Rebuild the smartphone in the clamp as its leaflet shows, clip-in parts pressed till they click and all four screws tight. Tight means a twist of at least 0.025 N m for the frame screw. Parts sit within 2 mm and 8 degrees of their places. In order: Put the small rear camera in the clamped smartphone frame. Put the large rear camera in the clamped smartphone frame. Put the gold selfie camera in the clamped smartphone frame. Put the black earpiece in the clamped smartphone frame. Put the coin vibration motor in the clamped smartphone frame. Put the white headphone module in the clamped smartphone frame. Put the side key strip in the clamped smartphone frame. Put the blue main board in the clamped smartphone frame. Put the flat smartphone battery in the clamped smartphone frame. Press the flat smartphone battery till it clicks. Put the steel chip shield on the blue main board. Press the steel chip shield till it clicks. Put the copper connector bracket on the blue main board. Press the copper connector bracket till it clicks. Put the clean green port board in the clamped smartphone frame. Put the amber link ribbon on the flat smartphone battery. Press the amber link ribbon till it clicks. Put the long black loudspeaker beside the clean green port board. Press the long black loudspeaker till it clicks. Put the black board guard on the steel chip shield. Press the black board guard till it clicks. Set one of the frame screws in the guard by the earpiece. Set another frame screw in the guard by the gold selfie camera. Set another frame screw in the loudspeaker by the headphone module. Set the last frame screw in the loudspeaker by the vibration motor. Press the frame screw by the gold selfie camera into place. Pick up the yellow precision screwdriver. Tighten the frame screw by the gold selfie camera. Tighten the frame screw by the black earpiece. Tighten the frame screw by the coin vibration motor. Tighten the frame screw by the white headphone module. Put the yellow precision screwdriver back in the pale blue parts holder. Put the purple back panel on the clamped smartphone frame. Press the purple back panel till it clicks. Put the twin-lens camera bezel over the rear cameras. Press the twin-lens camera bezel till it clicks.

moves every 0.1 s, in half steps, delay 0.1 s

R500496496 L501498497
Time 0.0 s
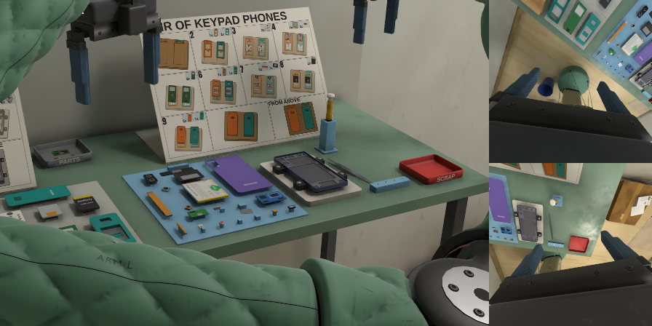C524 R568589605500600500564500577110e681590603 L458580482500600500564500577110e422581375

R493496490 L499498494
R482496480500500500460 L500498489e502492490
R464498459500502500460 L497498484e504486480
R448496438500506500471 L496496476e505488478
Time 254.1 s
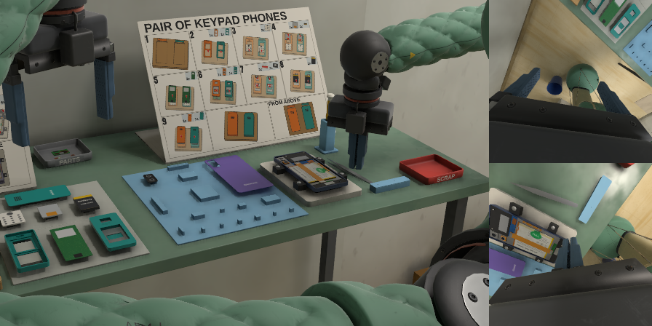C524 R554639555502600507597500474002e665573605 L449580446500600500564500577110e434575331

R463500486506438499500
R461500487504440500500
R461504487505442502500
R464506488505446502500e454494505
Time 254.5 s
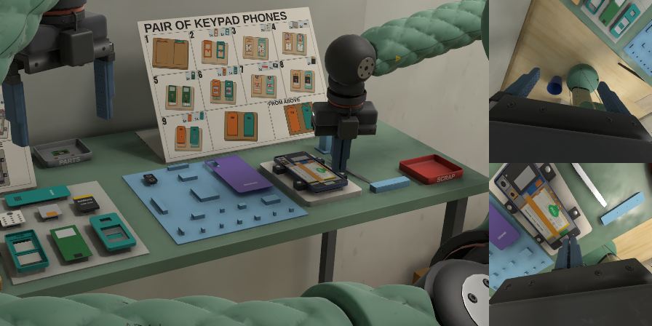C524 R544640552498599511598500521002e654570606 L448580446500600500564500577110e434575331

R472508491503460501500e462496504
R480510494501478502500e471500504
R489510496501492502500
R499508498
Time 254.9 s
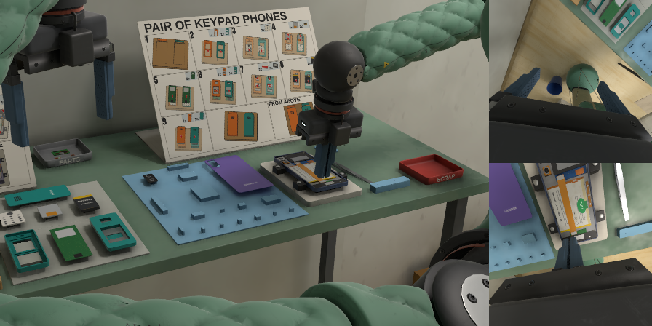C524 R538642550494599512589500545002e649569607 L448580446500600500564500577110e434575331

R502504499
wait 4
R503498501
hold
R504498500
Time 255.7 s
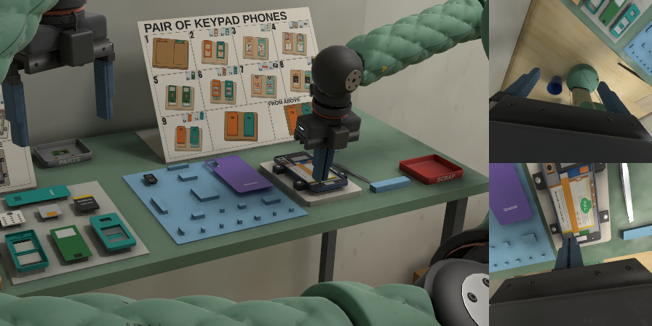C524 R538643550494599512589500545002e649570607 L448580446500600500564500577110e434575331

hold
hold
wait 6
R502502499
R502506499
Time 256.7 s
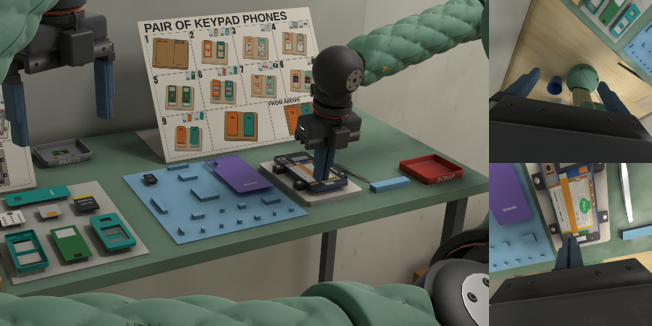C524 R538644550494599512589500545002e649570607 L448580446500600500564500577110e434575331

R502506499
R502504499
R502502499
hold
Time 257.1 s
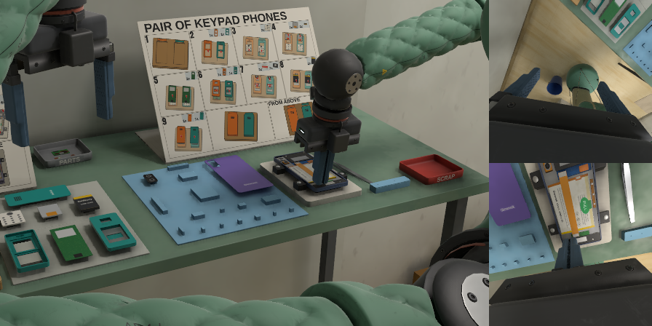C524 R538645550494599512589500545002e649570607 L448580446500600500564500577110e434575331

hold
R503498501500498500500
hold
R500500500
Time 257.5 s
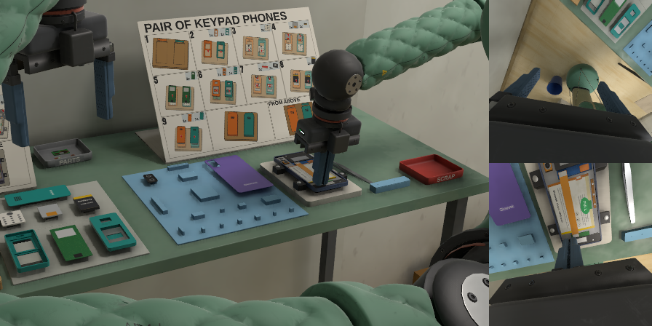C524 R538645550494599512589500546002e649571607 L448580446500600500564500577110e434575331

hold
hold
hold
hold
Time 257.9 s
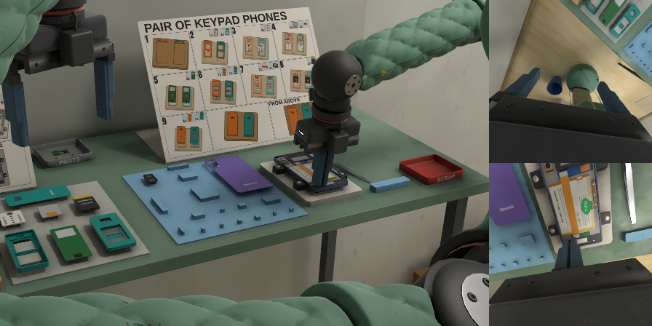C524 R538646550494599512589500546002e648571607 L448580446500600500564500577110e434575331

hold
R504498500
hold
R502498499497500499500
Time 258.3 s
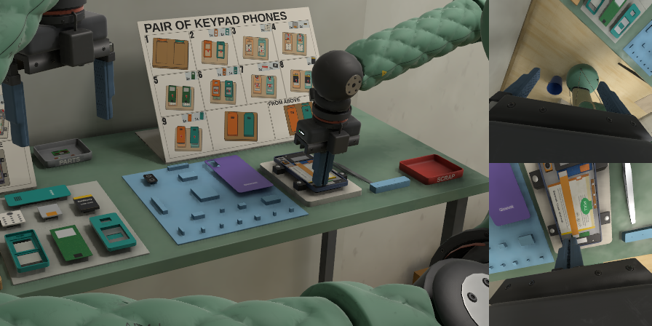C524 R538646550494599512589500546002e649571607 L448580446500600500564500577110e434575331

R502498499496500500500
R502498499495500498500
R501498497494500496500
R500498500494500496500
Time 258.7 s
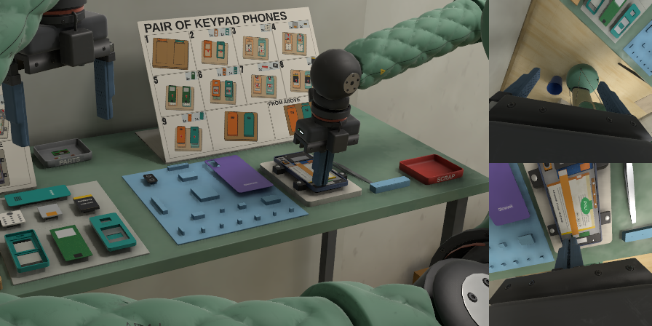C524 R538646550496600508589500546002e649571607 L448580446500600500564500577110e434575331

R503500501495500498500
R504498500495500498500
R504498500494500496500
R502498499495500498500
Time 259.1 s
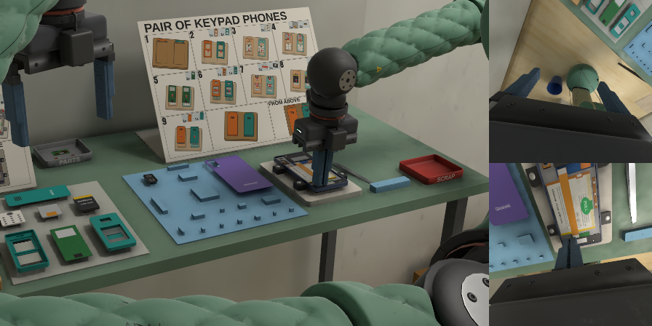C524 R538646550499600503589500546002e649572608 L448580446500600500564500577110e434575331

R502498499495500498500
R502498499
hold
hold
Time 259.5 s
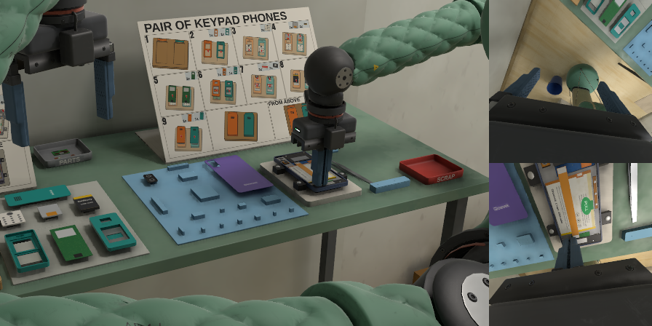C524 R538646550499600502589500546002e649573608 L448580446500600500564500577110e434575331

hold
hold
R502498499500500500510
hold
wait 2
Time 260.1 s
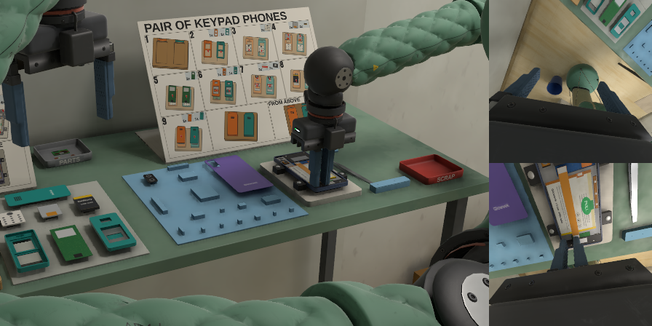C524 R538646550499600502589500546012e649573608 L448580446500600500564500577110e434575331

R502496499
R502494499
R502492499
R503490501
R503492501
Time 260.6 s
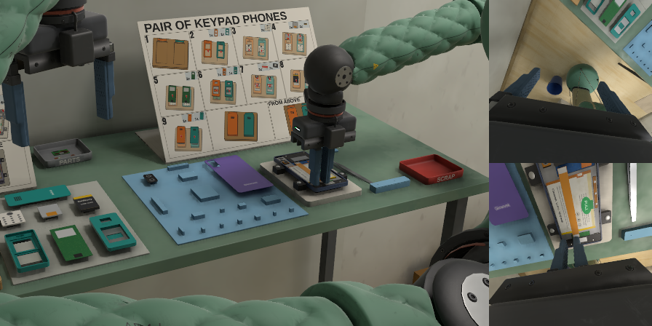C524 R538645550499600502589500546012e649573608 L448580446500600500564500577110e434575331

R502494499
hold
hold
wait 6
R502490505
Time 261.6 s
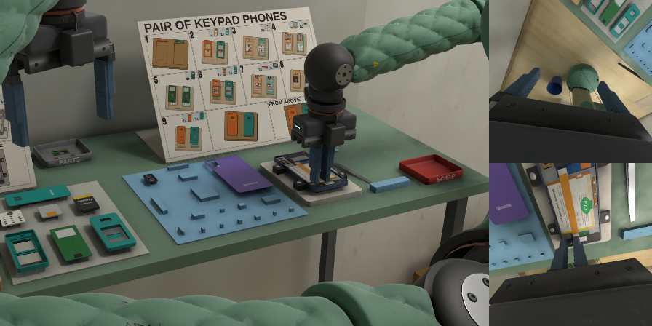C524 R538644551499600502589500546012e649573608 L448580446500600500564500577110e434575331

R500482515500500500488e501494497
R497480537e510498498
R494482560497500499500e515508500
R492488580e518514501
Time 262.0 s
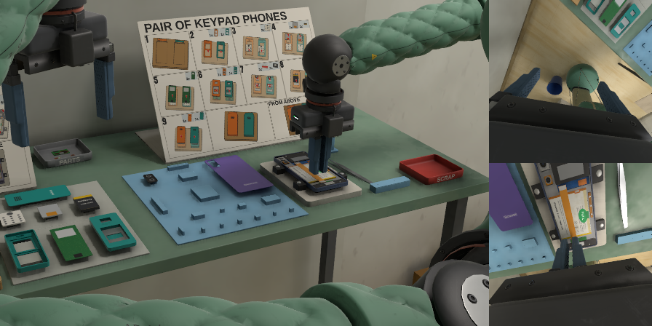C524 R537641561500600500589500546000e653573607 L448580446500600500564500577110e434575331

R488494595e516514502
R489500597
R489502593499500498500
R492504574
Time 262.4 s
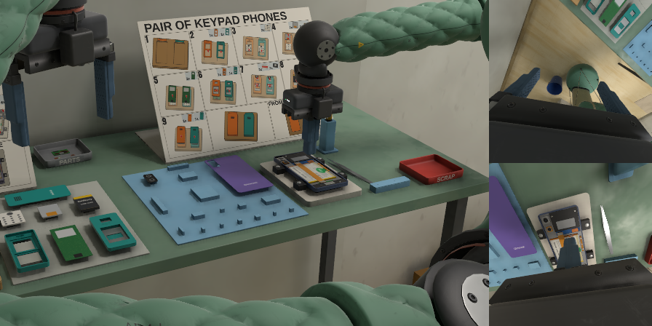C524 R535641579501600499589500546000e657576607 L449580446500600500564500577110e434575331

R494506555500502500512
R496508535
R498510521
R500510509
